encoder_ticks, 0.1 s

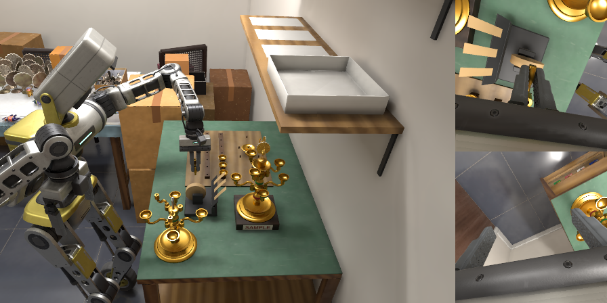R joints 156 73 -115 118 -54 115 -131, 280 -319 348, 0 0 -100, 0 100 0, 110. L joints 109 44 -105 105 -73 70 -11, 450 123 183, 9 -26 -96, -94 -35 1, 9. Torso joints 428. Base. Camera 735 -818 966, -14 80 -58, 98 21 5
3825,2879,741,3392,1430,3358,558,110,3291,2544,857,3243,1214,2843,1920,9,428,0,0,2048

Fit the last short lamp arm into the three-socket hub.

3825,2880,741,3391,1430,3359,557,110,3267,2443,911,3147,1275,2898,1719,0,428,0,0,2048
